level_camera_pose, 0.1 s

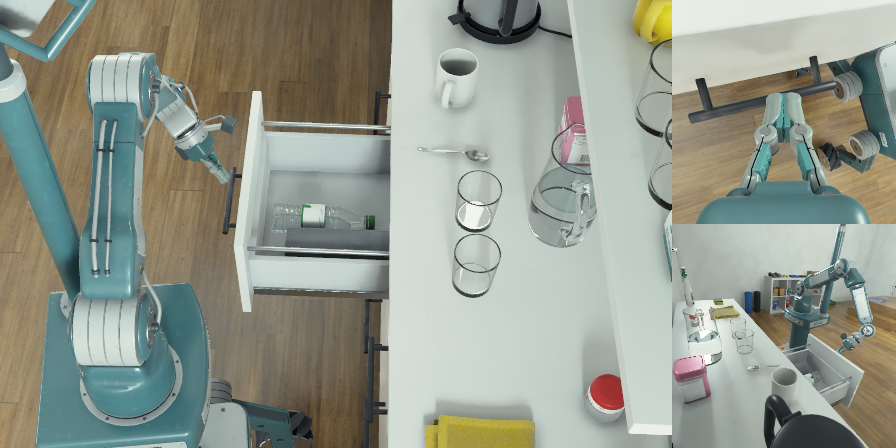R -215 1533 1205, 53 79 -33, -21 -25 -94, 0. Base. Camera 1698, 1 81 58, 100 -1 0
R446883551553579467479475406000 B500500500

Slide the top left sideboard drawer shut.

R449883551
